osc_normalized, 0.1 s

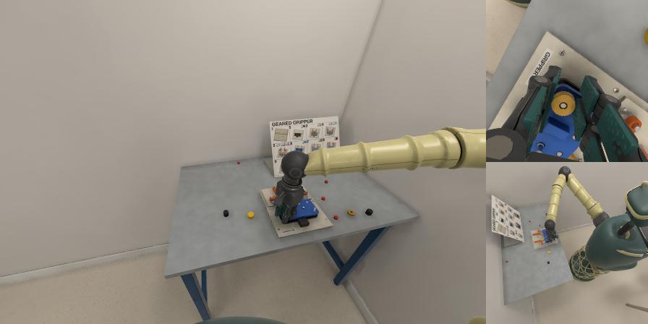R 543 -140 61, 0 0 -100, 84 54 0, 27. Base. Camera 138 3 576, 82 3 -57, 4 -100 0

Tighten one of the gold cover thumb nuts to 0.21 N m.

[0.013, 0.004, 0.000, 0.003, 0.001, -0.316, 1.00, 0.000, 0.000, 0.000]
